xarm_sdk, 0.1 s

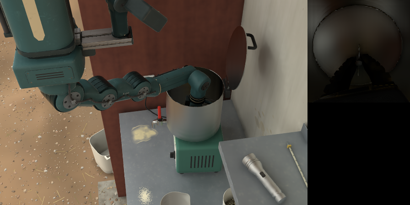R 473 241 222, -8 1 -100, -28 -96 1, 11. Base. Camera 202 -898 1553, 6 69 -72, 99 -13 -4
arm.set_servo_cartesian([473.4, 241.5, 222.0, 179.3, 4.8, -16.4])
arm.set_gripper_position(106)
base.move(0.0, 0.0, 0.0)

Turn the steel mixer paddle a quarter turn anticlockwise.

arm.set_servo_cartesian([476.6, 239.1, 222.1, 180.1, 4.5, -8.4])
arm.set_gripper_position(46)
